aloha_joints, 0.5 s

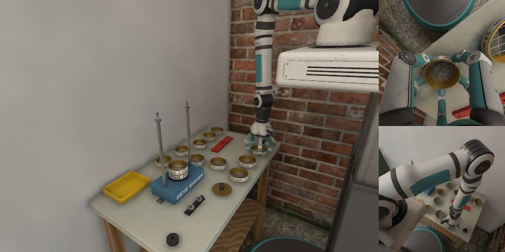R joints 39 73 115 0 -8 -38, 316 -203 25, 0 0 -100, 100 1 0, 74, tips 0 -45 147, 43 -14 146, 27 37 147, -27 37 147, -43 -14 146. Torso joints 890. Base. Camera 20 763 543, 56 -74 -37, -81 -59 -4
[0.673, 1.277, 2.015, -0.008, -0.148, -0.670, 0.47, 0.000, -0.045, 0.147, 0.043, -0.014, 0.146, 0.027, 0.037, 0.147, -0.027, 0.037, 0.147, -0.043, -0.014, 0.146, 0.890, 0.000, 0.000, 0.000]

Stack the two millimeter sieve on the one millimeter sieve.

[0.672, 1.181, 2.092, -0.011, -0.129, -0.667, 0.36, 0.000, -0.036, 0.144, 0.032, -0.010, 0.143, 0.019, 0.026, 0.143, -0.019, 0.026, 0.143, -0.032, -0.010, 0.143, 0.890, 0.000, 0.000, 0.000]
